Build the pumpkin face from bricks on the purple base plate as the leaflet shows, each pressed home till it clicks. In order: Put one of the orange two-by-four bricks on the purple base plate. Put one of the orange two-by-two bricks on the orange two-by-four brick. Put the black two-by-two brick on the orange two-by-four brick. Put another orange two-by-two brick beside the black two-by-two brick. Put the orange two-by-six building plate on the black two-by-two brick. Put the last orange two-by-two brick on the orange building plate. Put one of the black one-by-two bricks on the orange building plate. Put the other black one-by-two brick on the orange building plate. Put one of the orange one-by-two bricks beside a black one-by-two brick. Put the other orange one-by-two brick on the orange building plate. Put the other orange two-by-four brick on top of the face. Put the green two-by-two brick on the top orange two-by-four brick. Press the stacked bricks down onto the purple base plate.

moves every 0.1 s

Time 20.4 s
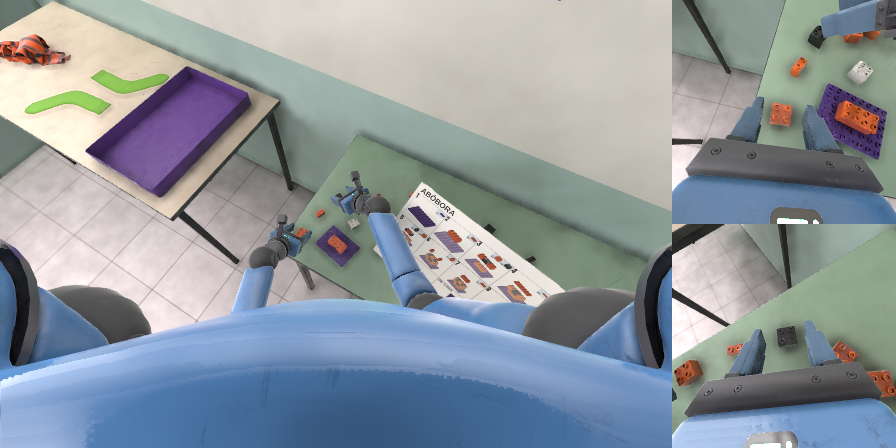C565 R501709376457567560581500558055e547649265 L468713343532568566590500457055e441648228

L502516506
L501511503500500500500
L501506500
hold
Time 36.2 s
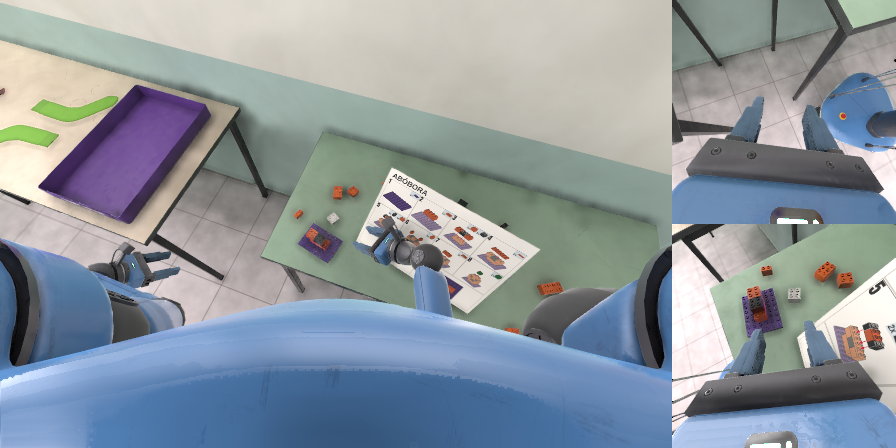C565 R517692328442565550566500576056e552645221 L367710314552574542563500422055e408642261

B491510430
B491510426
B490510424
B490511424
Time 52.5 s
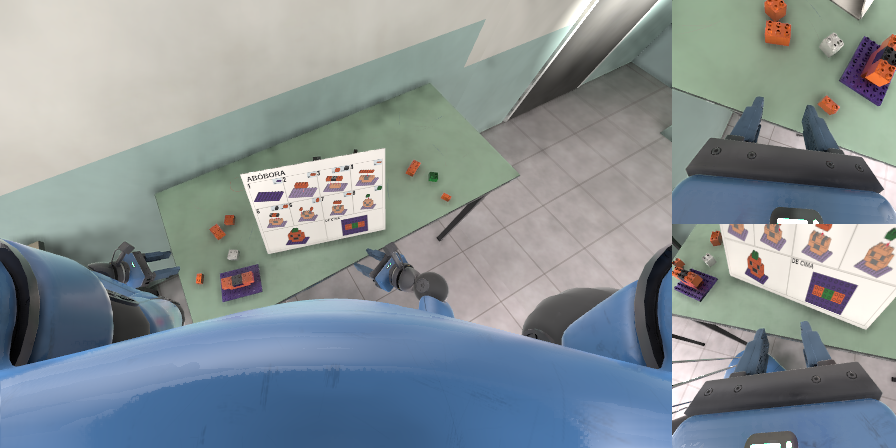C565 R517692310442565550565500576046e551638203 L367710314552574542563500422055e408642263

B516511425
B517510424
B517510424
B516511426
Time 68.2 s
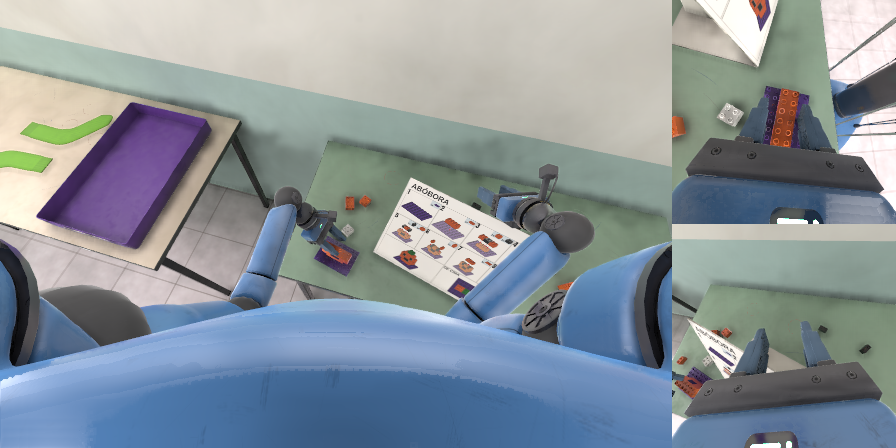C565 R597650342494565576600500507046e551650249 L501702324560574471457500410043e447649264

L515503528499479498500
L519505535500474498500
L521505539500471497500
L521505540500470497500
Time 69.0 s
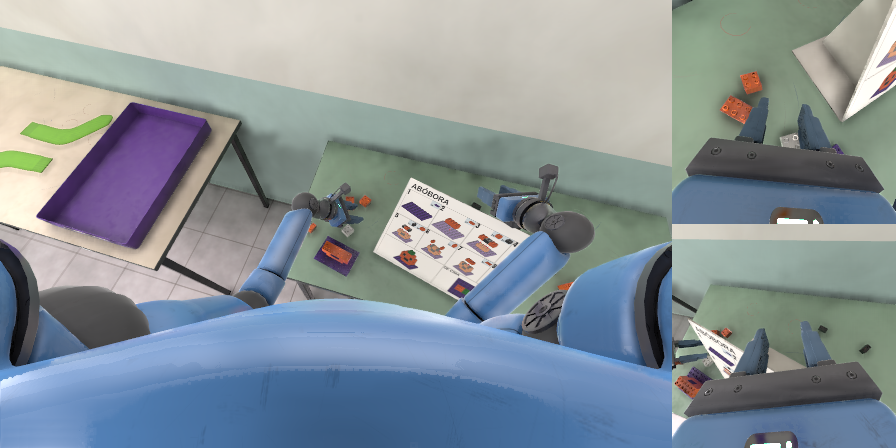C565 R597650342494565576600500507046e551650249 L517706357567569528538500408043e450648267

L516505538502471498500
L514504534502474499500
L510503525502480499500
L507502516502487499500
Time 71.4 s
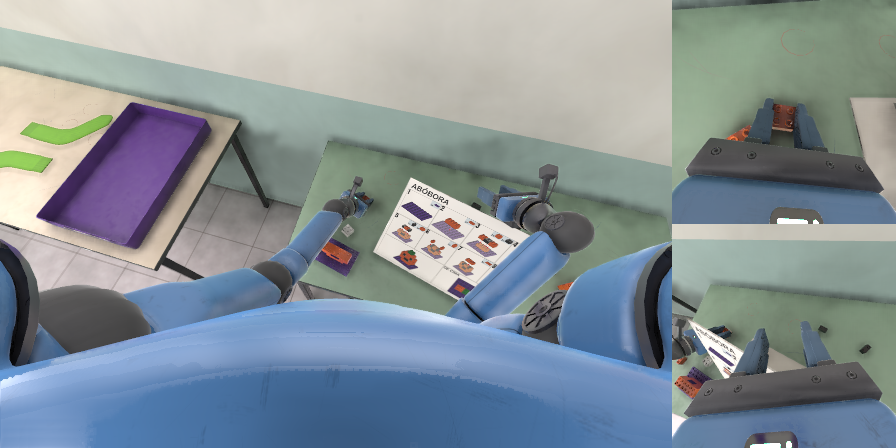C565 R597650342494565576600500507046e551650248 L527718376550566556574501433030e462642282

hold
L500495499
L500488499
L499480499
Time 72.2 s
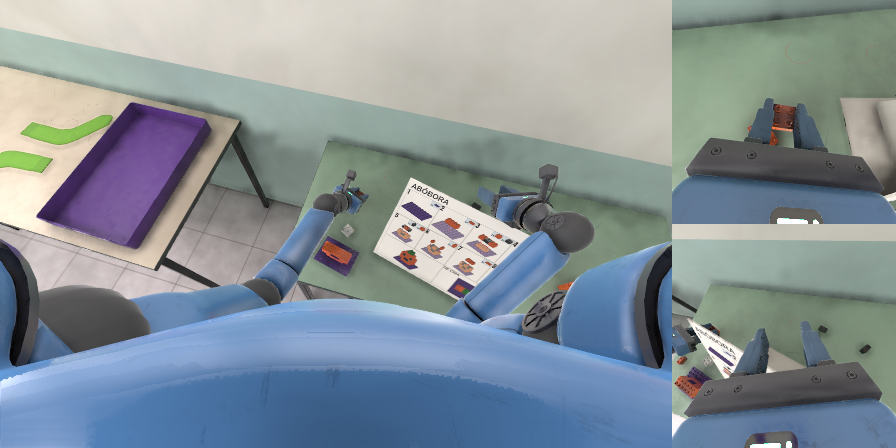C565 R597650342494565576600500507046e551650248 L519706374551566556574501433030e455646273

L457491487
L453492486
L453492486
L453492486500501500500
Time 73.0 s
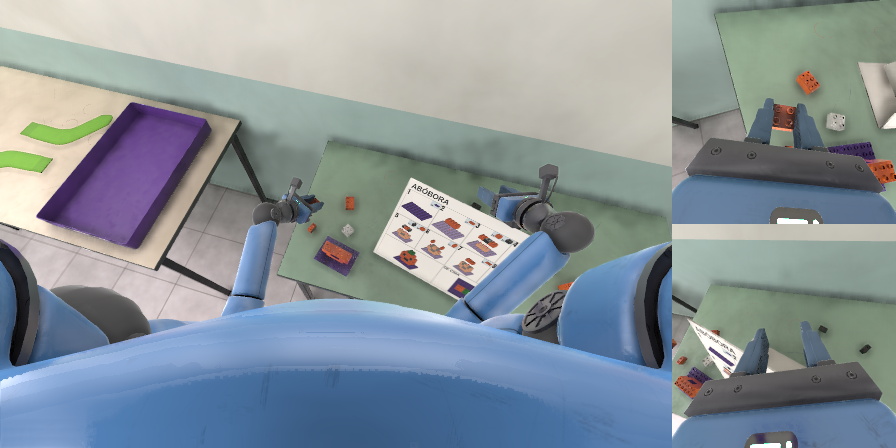C565 R597650342494565576600500507046e551650249 L481699362552565555573500431030e443650252

L485498495
L493499498
hold
hold
hold
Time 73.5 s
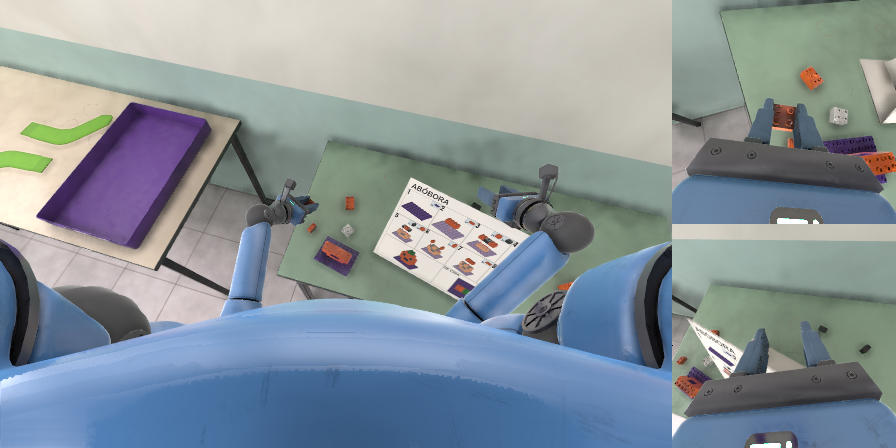C565 R597650342494565576600500507046e551650248 L478699361552565555573500431030e443650250

B499496502
B496490506
B493483509
B490477512
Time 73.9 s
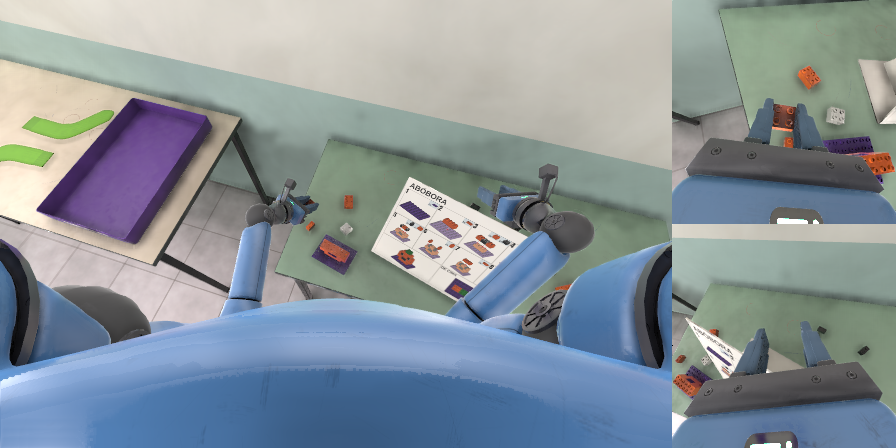C565 R598649342495565576600500507046e551650248 L478699361552565555573500431030e443650250

B488471516
B486465519
B485461521
B484459522
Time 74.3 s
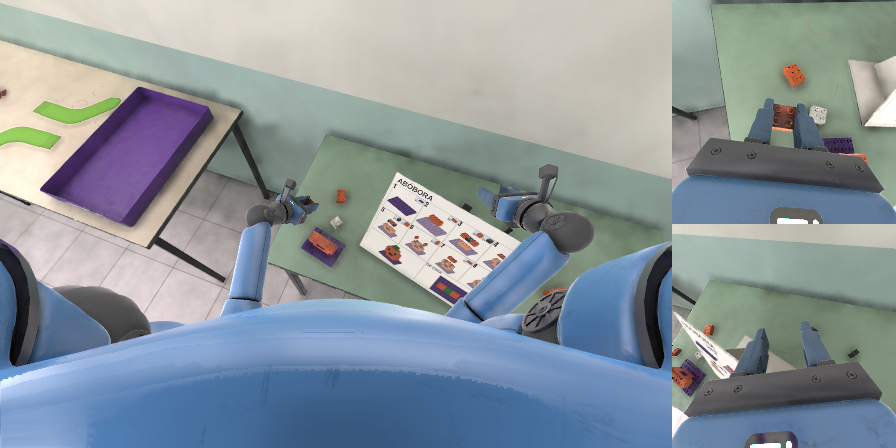C565 R598649342494565576600500507046e549650249 L478699362552565555573500431030e441650251

B483457524
B482455524
B482455525
B482456524
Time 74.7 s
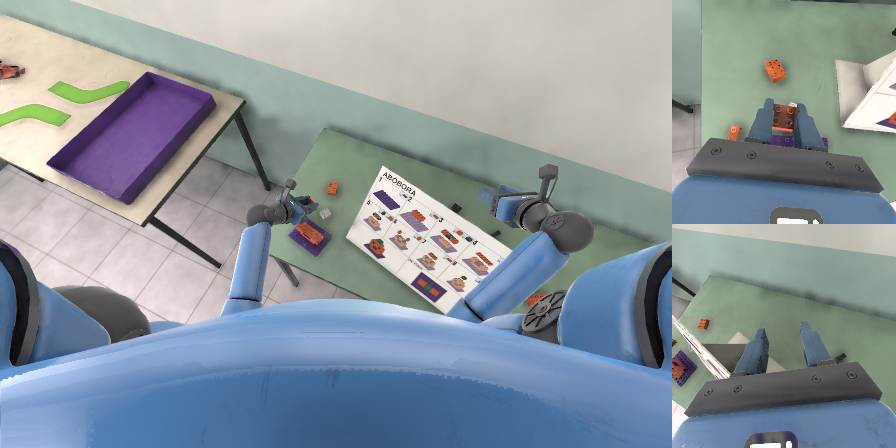C565 R597650342494565576600500507046e549650249 L478699362552565555573500431030e441650252

B483458523
B485461521
L499500501500501500500 B487465519
B488470516
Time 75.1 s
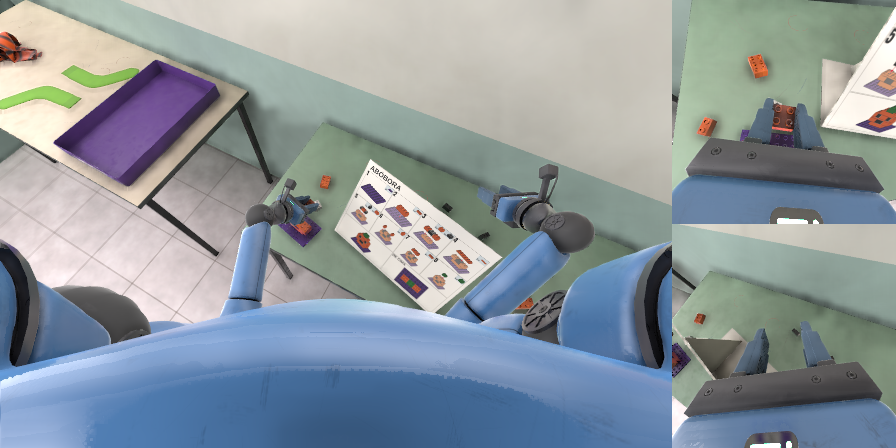C565 R597650342494565576600500507046e549650249 L478699362552565555572500431030e441650251

L499500501500500500500 B490476513
B492482510
B495489507
hold
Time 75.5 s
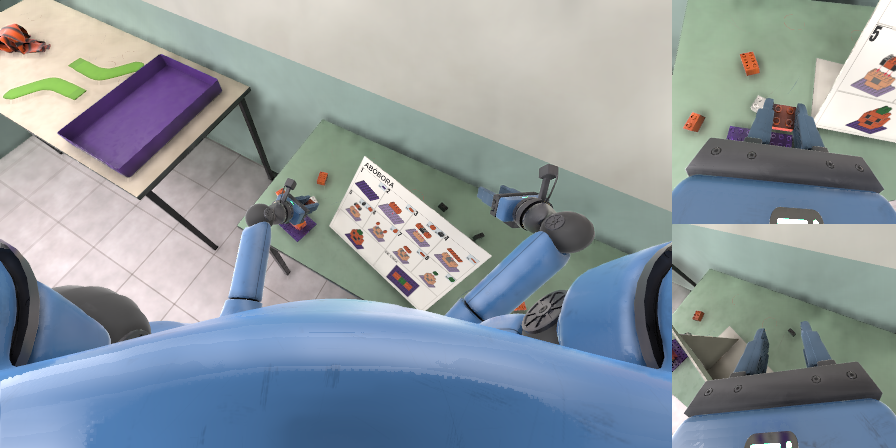C565 R597650342494565576600500507046e550650249 L477699362552565555572501431030e442650251

hold
hold
hold
hold
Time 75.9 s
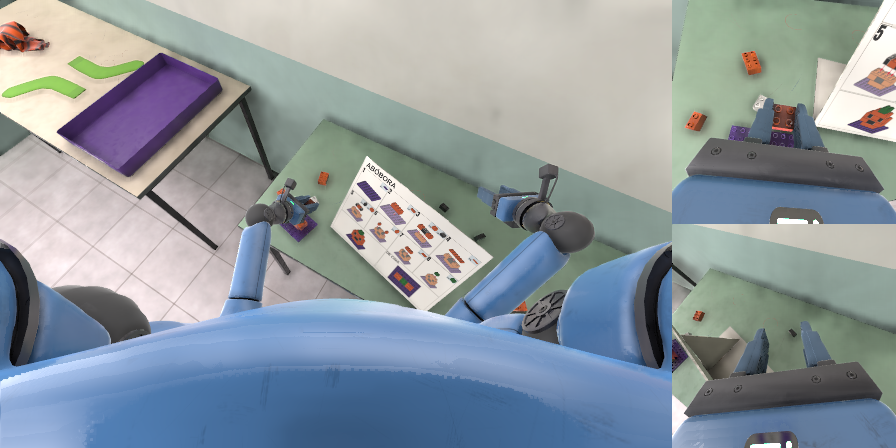C565 R598649342495565576600500507046e552650248 L478699361552565555572500431030e444650250

hold
hold
hold
hold
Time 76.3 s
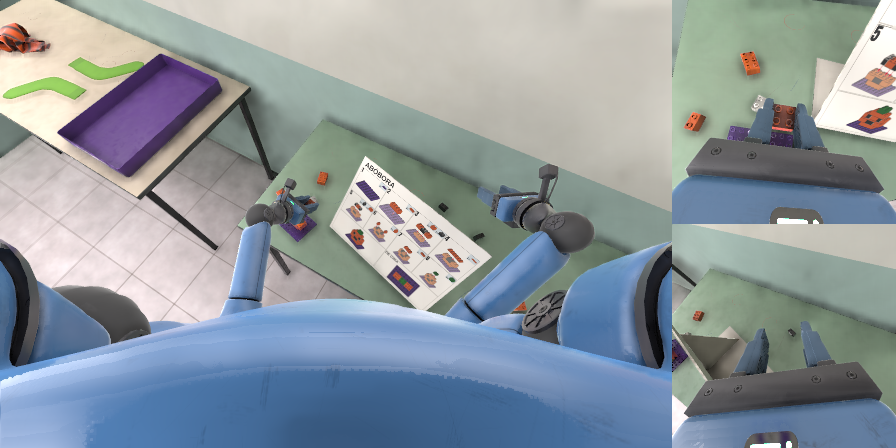C565 R597650342494565576600500507046e551650249 L478699362552565555572500431030e443650250

L494499498
L487497495
L477496491500501500500
L470495489
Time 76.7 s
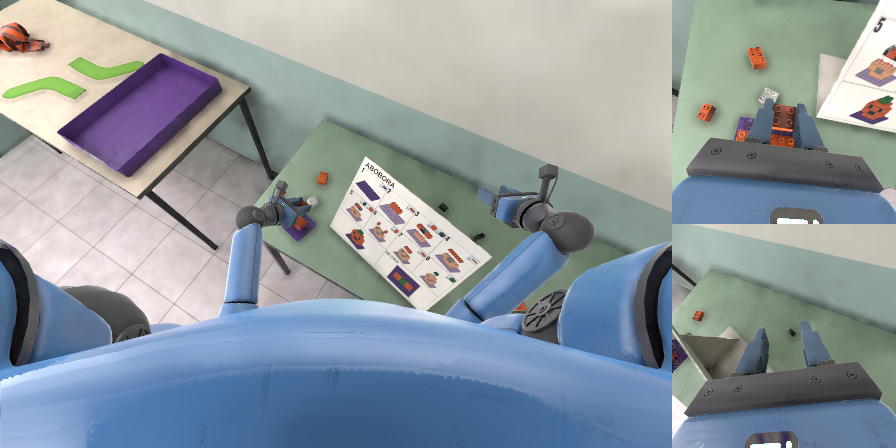C565 R597650342494565576600500507046e551650248 L470698359552565555572500430030e443650248

L472500490
L480507493
L489511496
L496512499
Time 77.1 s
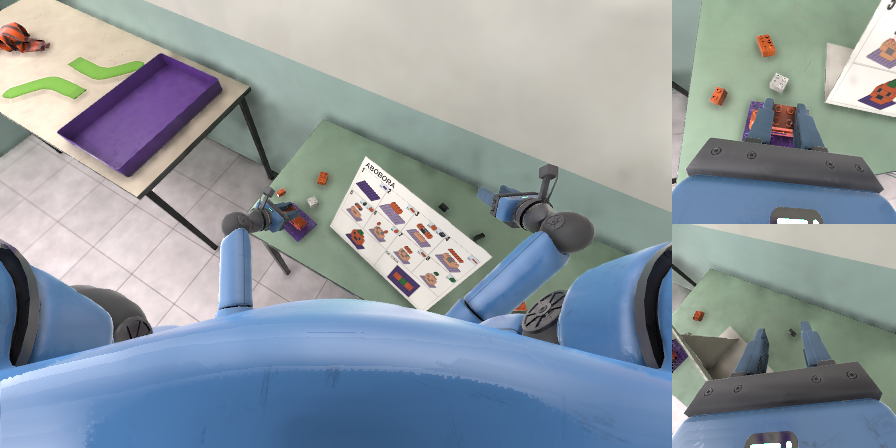C565 R598650342494565576600500507046e551650248 L463701356553565554572500430030e444650246

L500507500
hold
L500500499
hold
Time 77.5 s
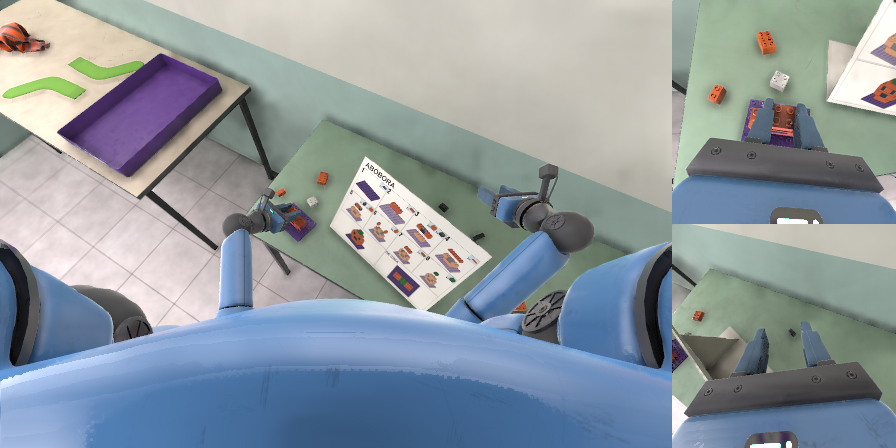C565 R597650342494565576600500507046e551650249 L463702356552565554572500430030e444650246

hold
L500502500
L500504500
L500504501
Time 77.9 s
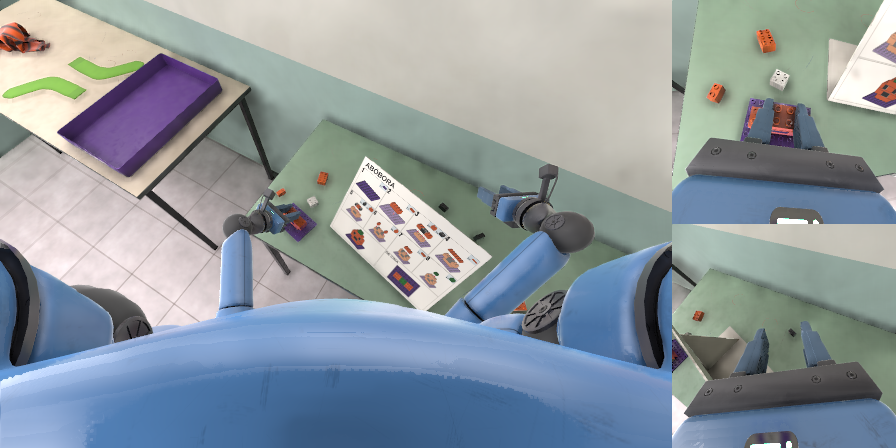C565 R597650342494565576600500507046e551650248 L463703356553565554572500430030e444650246

L500503500
L500503500
L500503500
L500504500
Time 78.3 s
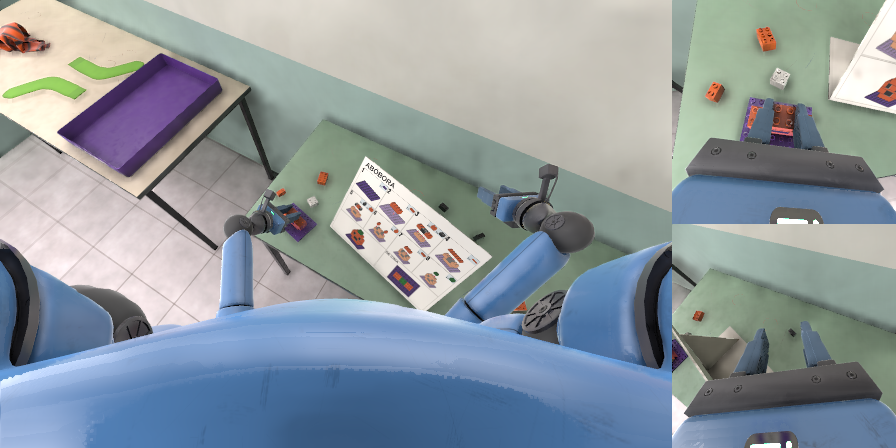C565 R597650342494565576600500507046e551650249 L463705356553565555572500430030e444650247

L501507500
L502511501499500500500
L502513502498501501500
L502515501
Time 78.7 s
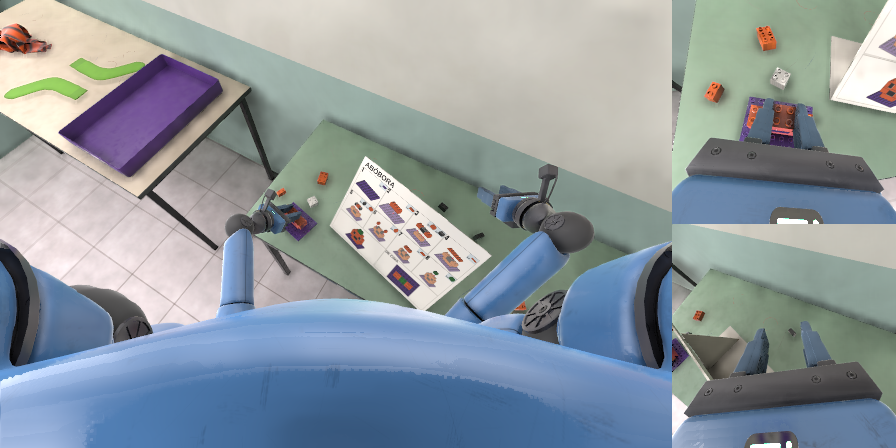C565 R597649343494564576600500507046e551650250 L463706358553565554572500430030e443650250

L502514500
L501508499499500500500
L500503498
L500502498
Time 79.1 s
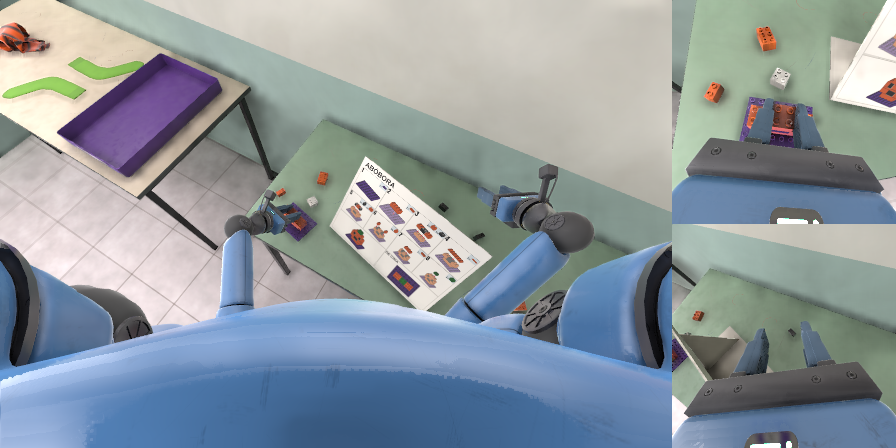C565 R597650342494565576600500507046e551650248 L463705356553565555572500430030e443650247

hold
L500502498500500500500
hold
hold
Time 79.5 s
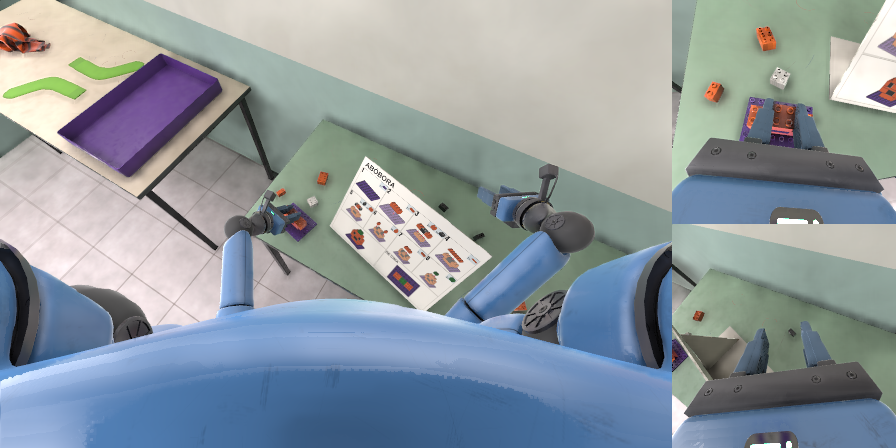C565 R597649342494565576600500507046e551650249 L463705356553565555572501430030e444650247

hold
L500502500499500500516
hold
hold
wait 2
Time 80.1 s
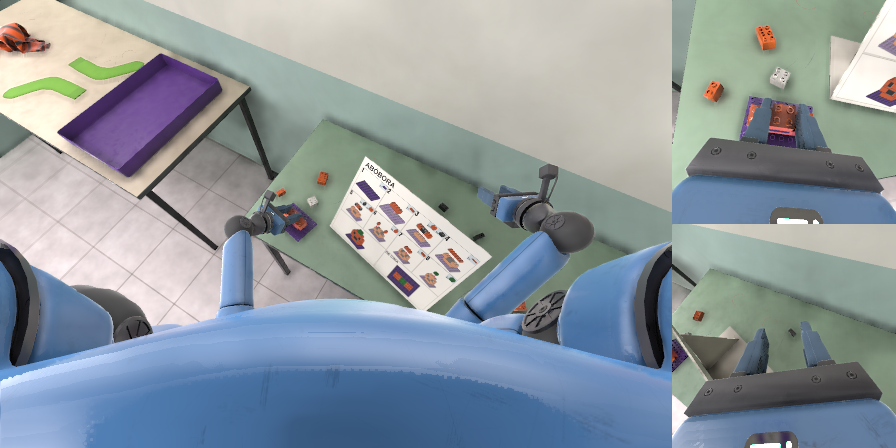C565 R597650342494565576600500507046e551650249 L463706356553565554572500430043e444650247

hold
R500500500500500500509 L500498499
R502504499500499500500 L500494499
R505511498 L498489498
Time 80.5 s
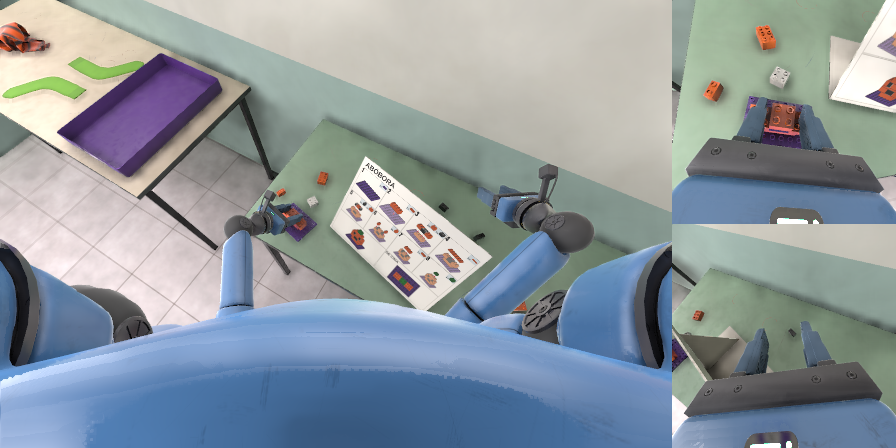C565 R598650342494565576600500508053e551650248 L463705356553565554572500430046e444650247

R509521498501497500500 L495481498
R513529497501495500500 L491478498
R517536496500495500500 L481484500
R519542495500494500500 L470491501
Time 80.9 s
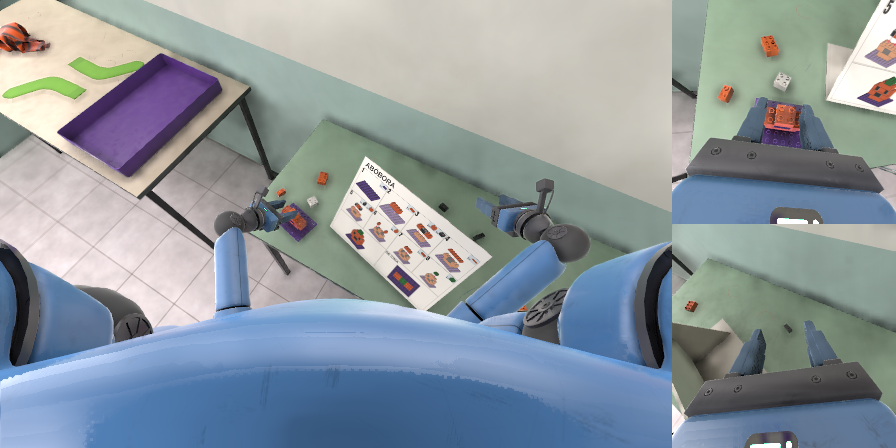C565 R603663341489564576599500514055e551650249 L458697355553565554572500430046e444650246

R520544495501494500500 L460495503
R520544495501494500500 L453497504
R519543495500494500500 L450498504
R519543495500494500500 L450498503
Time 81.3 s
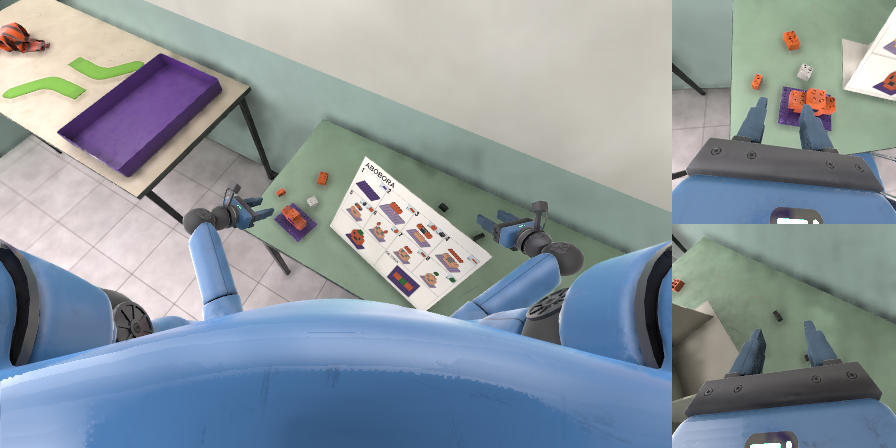C565 R612682339481563575597501524055e556650251 L438695357553565554572500430046e441650253

R520544495501494500500 L455497503
R520543495501494500500 L462498503
R518539495500495500500 L473498502
R515533495500496500500 L484499501
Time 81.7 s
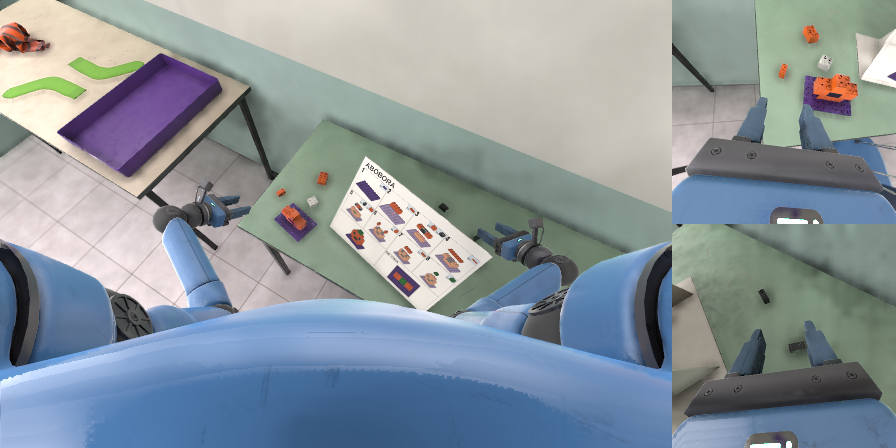C565 R621701337474562574595501532055e566649256 L421694358553565554572500430046e436649260

R510523497500497499500 L493500500
R506513498499498499500
R502506499
hold
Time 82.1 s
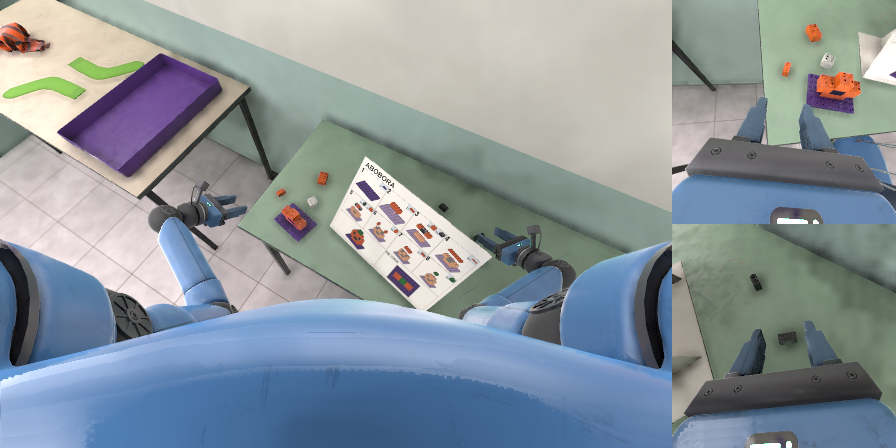C565 R624708336472562573593500536055e572647259 L419694358553565554572500430046e435649261

R500500499500500500500
hold
R500500500
hold
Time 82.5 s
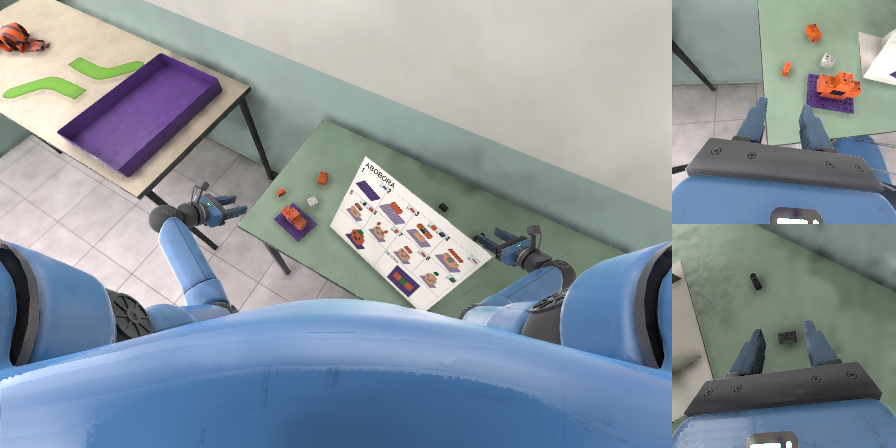C565 R624708336472562573593500536055e572647259 L419694358553565554572500430046e435649261

R499505502
R498510505
R498515507
R499518508
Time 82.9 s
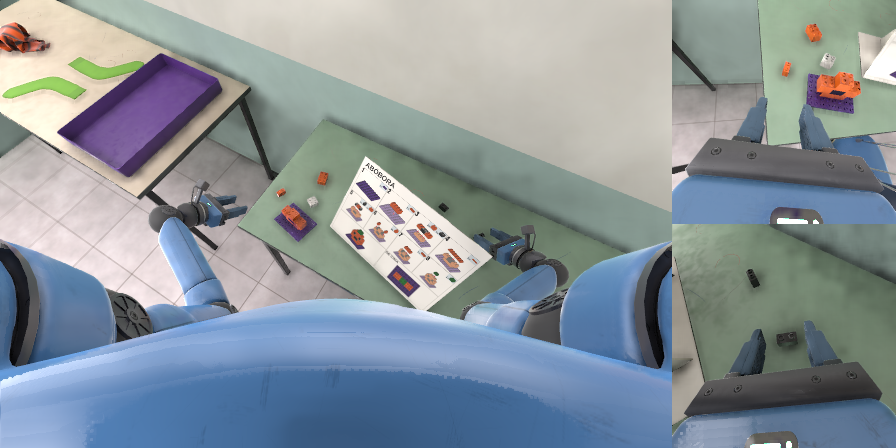C565 R623714338472562573593500536055e574647260 L419694358553565554572500430046e435649261

R499516506
R499511503
R500505501
hold
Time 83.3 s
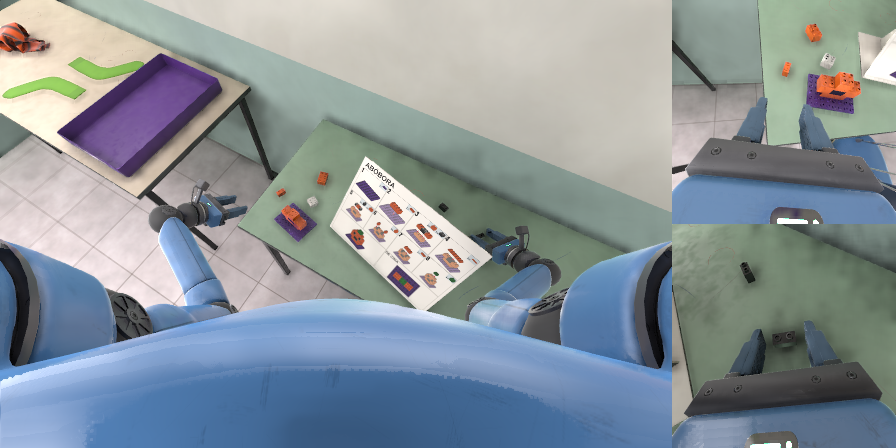C565 R623718339472562573593500536055e576646262 L419694358553565554572500430046e435649261

R500500499
R499500499500500500460
R500500500500500500460
R500500500500500500460
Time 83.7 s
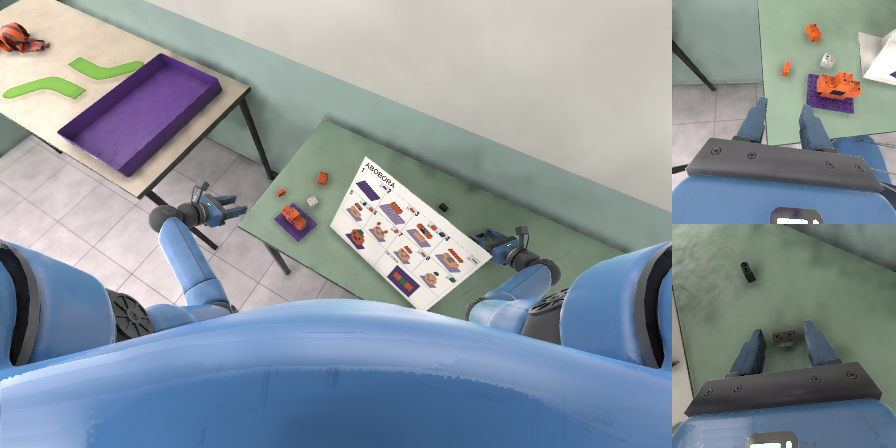C565 R623718339472562573593500536055e576646262 L419694358553565554572500430046e435649261

hold
R500500500500500500460
R500500500500500500469
R500499500
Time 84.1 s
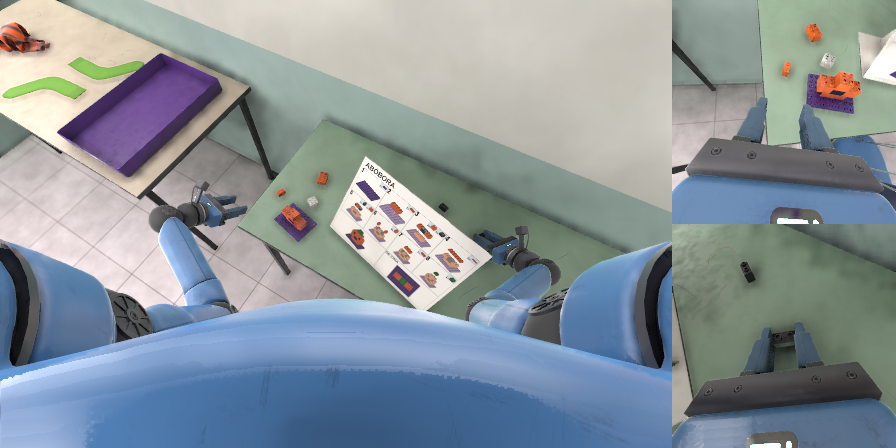C565 R623718339472562573593500536031e576646262 L419694358553565554572500430046e435649261

R500493500
R500486500
R498474501
R495462503
